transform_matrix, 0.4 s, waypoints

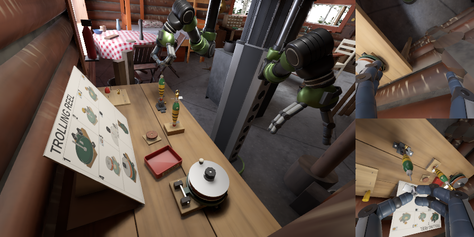R 472 -83 1075, 33 33 -88, -43 89 18, 4, tips 0 -12 129, 12 11 131, -12 6 130. L 308 471 1033, 21 17 -96, -66 75 -1, 126, tips 0 75 145, 12 -74 147, -12 -74 147. Base. Camera 826 556 1318, -48 -65 -59, -83 54 9
right matrix: -0.843 -0.428 0.326 0.472 -0.321 0.886 0.334 -0.083 -0.431 0.177 -0.885 1.075; gripper: 0.004; thumb: 0.000 -0.012 0.129; index: 0.012 0.011 0.131; middle: -0.012 0.006 0.130
left matrix: -0.720 -0.663 0.205 0.308 -0.640 0.748 0.173 0.471 -0.269 -0.007 -0.963 1.033; gripper: 0.126; thumb: 0.000 0.075 0.145; index: 0.012 -0.074 0.147; middle: -0.012 -0.074 0.147
base: 0.000 0.000 0.000

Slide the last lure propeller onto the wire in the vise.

right matrix: -0.849 -0.426 0.314 0.472 -0.315 0.883 0.347 -0.083 -0.425 0.196 -0.884 1.064; gripper: 0.000; thumb: 0.000 -0.010 0.128; index: 0.012 0.009 0.130; middle: -0.012 0.007 0.130
left matrix: -0.719 -0.663 0.206 0.308 -0.640 0.748 0.175 0.471 -0.270 -0.006 -0.963 1.033
